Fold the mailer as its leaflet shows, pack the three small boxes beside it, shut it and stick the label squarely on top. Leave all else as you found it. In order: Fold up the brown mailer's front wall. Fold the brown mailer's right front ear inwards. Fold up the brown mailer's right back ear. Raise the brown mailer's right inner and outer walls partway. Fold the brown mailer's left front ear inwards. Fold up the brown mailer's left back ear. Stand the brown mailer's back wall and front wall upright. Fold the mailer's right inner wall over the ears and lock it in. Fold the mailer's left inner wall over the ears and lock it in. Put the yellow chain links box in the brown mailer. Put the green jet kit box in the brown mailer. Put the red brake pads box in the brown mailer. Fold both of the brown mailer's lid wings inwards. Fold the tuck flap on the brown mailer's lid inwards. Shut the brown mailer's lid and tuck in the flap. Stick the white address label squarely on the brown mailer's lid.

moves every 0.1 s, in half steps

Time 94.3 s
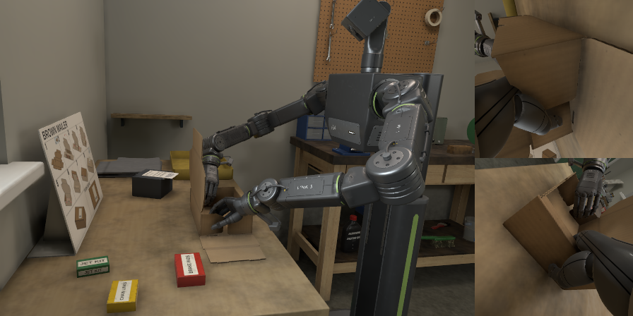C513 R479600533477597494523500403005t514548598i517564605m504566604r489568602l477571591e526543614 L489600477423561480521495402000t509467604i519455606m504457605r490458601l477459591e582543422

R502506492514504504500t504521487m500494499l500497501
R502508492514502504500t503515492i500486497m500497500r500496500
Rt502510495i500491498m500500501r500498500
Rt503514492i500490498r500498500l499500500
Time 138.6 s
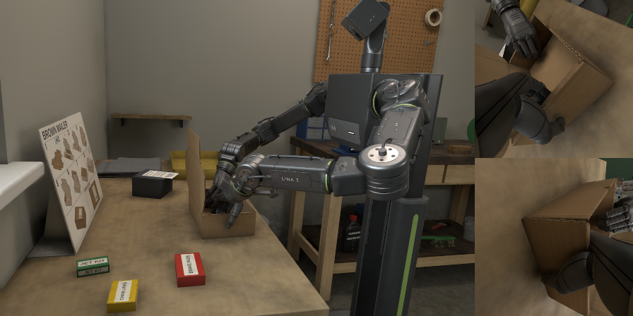C513 R481601527437577494533519407006t514531604i517549604m504550604r490550602l477550592e532551616 L497597474478597488533496406021t513472601i515439604m503439603r489440602l477439592e577542423

L501526498492496498500t500501500i500500501r500498500l500498500
L501526498t500501500l500498500
L501522498495498497500t500504503i502499501m501498502r500502500l500500499
Lt501499502i502504500m501500501l500502500
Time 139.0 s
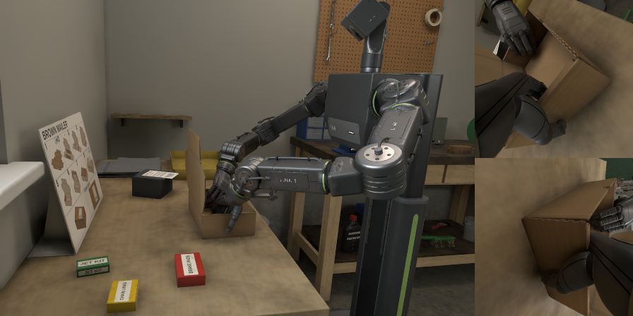C513 R481601527437577494532519407006t514531604i517550604m504550604r490550602l477550592e532551616 L497600474479597485533493406027t513476602i516436605m503436604r489438602l477438592e576542424

Lt501489499i502509499m501503501r500503499
Lt503477492i501515497m500507499r500504499l500501500
Lt504467483i500522494m500511497r500506499
Lt505465480i500523493m500511497
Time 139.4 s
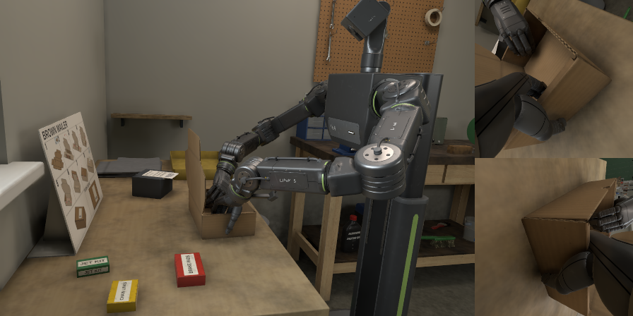C513 R481601527437577494532519407006t514531604i517550604m504550604r490550602l477550592e532551616 L497600474479597485533492406021t513472603i517439605m503439604r489441602l477440592e575542424

Lt505464479i499524492m500513496r501506499l500501500
Lt505465479i499523492m500512497r501506499l500503500
L502504501504500500500t505466479i500521493m500510497r501506499l500504500
L501500505510502503500t506469480m501507498l500505500
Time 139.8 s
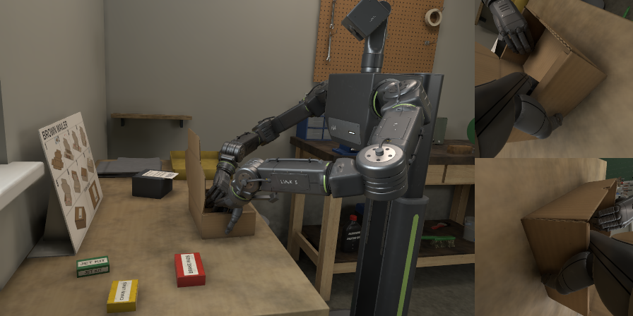C513 R481601527437577494533519407006t514531604i517549604m504550604r490550602l477550592e532551616 L497601473479597485533492406004t513465601i517449603m503448603r490447601l477443592e576542424

L500498504514502504500
L501498505514502504500r500503499
L501498505516502505500
L501498505514502504500t505469479
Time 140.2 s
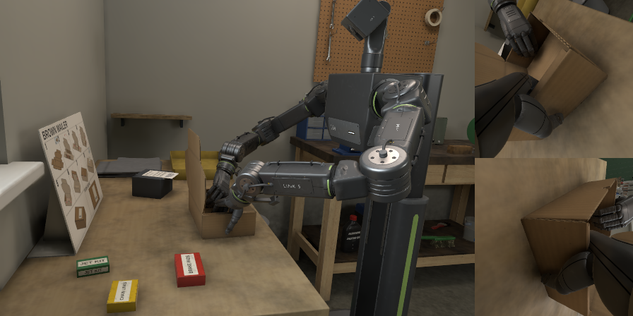C513 R481601527437577494533519407006t514531604i517549604m504550604r490550602l477550592e532551616 L497600473477597492532500405004t514465601i519449604m504448603r490447601l477445592e578542423

L500498507511502504500
hold
hold
Lr500504499
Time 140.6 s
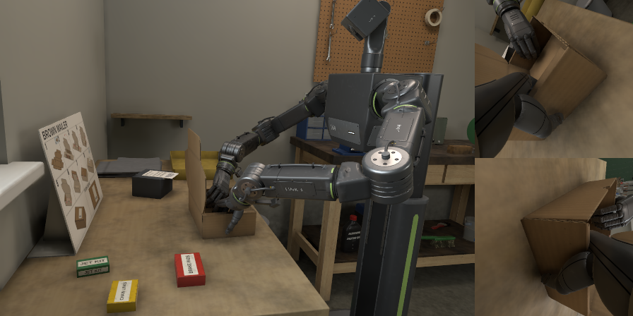C513 R481601527437577494533519408006t514531604i517549604m504550604r490550602l477550592e532551616 L497600473476597495531503405004t514465601i519449604m504448603r490447601l477445592e579543423

hold
hold
Rt500516494i500496499r500499500 L500500507497500521500t504475486i498512496m499504499r500503499
Rt500517494 L502500508493500544500t503480490i498509497m499502500
L504502509488502565500t502483492i499507497m500501499r500502499
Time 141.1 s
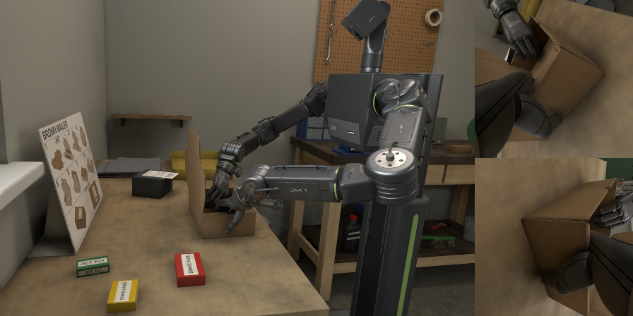C513 R481601527437577494533519407006t514531604i517549604m504550604r490549602l477550592e532551616 L497600473465593493531504405005t514465601i517449604m503447604r490447601l477445592e581543422

Rr500499500 L506502510486502571500t502485494i500505498m500501499
L504508509491502555500t501487495i500504499
L502516508494502534500t501488495i499503499m500500501r500501500
Rr500499500 L500524507t501488495i499501499m500499500
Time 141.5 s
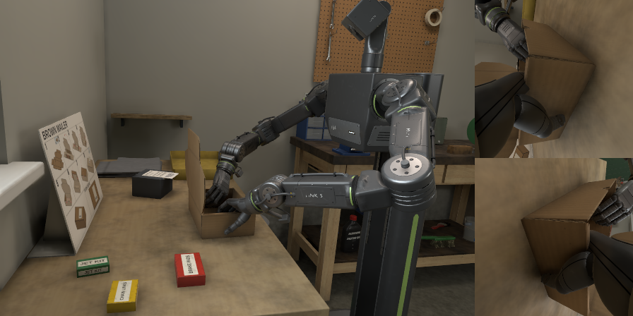C513 R481601527437577494532519407006t514531604i517549604m504550604r490549602l477550592e532551616 L497600473442580488529507404006t514468603i517450604m504448604r490448601l477445592e589546420

L501530505i500502499
L501532505
Rt500513496i500497499 Lt501487495
Rt500504499i500499500 L501528503t501487496
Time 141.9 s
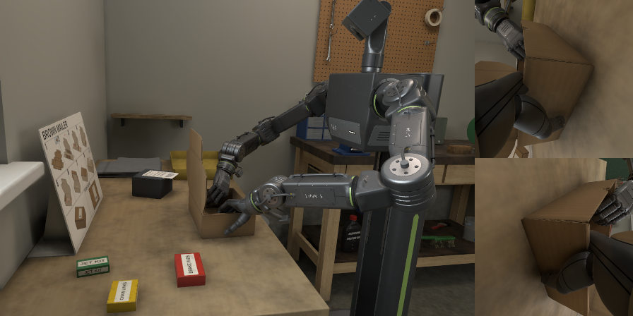C513 R481601527437577494533519407006t514530604i517549604m504550604r490548602l477550592e532551615 L497601474442581488529507404008t513469603i517451603m504447603r490448601l477445592e588546421

Rt500499500i500501500m500501500r500501500l500501500 Lt502487496
Rt500499500i500502500m500502500r500502500l500502500
Rt500499499i500503500m500503500r500503500l500503500 Lt502487495
Rt500499499i500504500m500503500r500503500l500503500
